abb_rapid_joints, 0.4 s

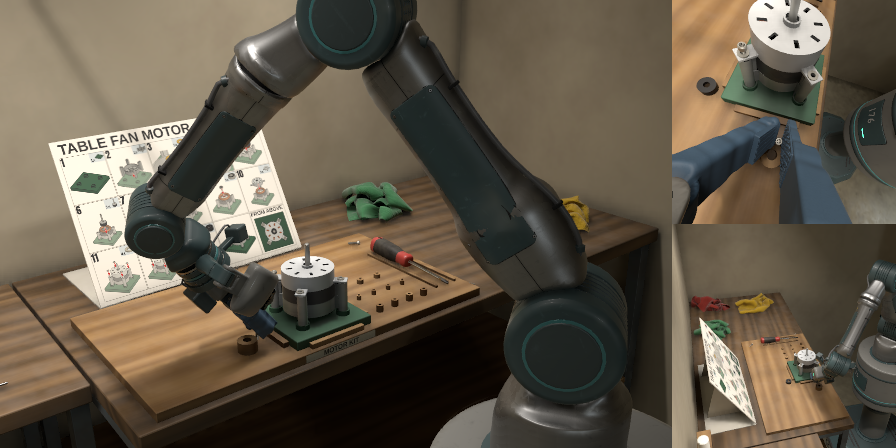R joints -36 30 109 -33 67 -36, 451 158 53, 3 -59 -81, -100 -5 -1, 8. Torso joints 52. Base. Camera -441 611 579, 78 -51 -35, -56 -83 -2
MoveAbsJ [-36.5,29.6,109.4,-32.8,66.5,-36.0], vmax, fine, tool0;
g_MoveTo 7.6;
Set_torso [52.5];
Set_base [0.0,0.0,0.0];

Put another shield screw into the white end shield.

MoveAbsJ [-36.2,28.0,109.4,-32.5,67.7,-37.1], vmax, fine, tool0;
g_MoveTo 5.5;
Set_base [-0.1,-0.1,0.0];
